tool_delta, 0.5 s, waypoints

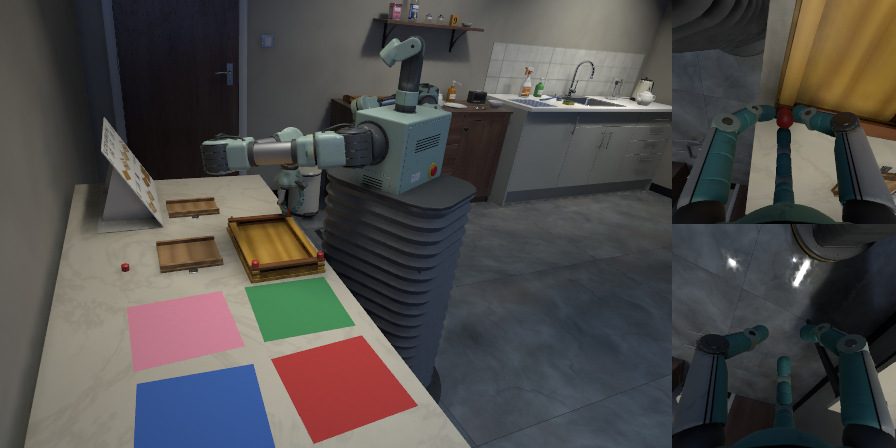R 135 573 1801, 0 100 0, -93 0 -36, 42, tips 0 -29 147, 25 15 146, -25 14 147. L -109 630 1421, 0 100 0, -40 0 -92, 24, tips 0 19 146, 17 -10 146, -17 -10 147. Base. Camera 693, 4 43 90, 100 -9 0

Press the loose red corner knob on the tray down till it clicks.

R500500500500500500499t500500500i500500500m500500500 L500502501500500500502t500502500i501500500m499500500 B500500500
